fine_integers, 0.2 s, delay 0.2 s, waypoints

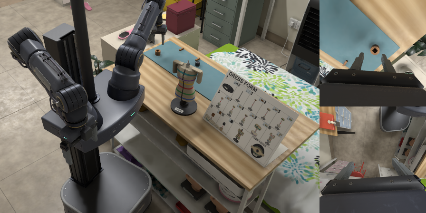R 322 -398 433, 0 0 -100, 0 100 0, 110. L -113 724 103, 9 3 -100, -94 -33 -9, 50. Base. Camera 926 -892 1320, -39 62 -68, 83 55 3
32193,-39801,43345,-6,-31409,-13,11000,-11253,72350,10265,-25067,17724,-844,5049,0,0,0

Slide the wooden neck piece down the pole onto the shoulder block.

32273,-39886,43295,-7,-31406,-20,11000,-11755,72637,9919,-26395,16979,30,5049,-48,14,-1
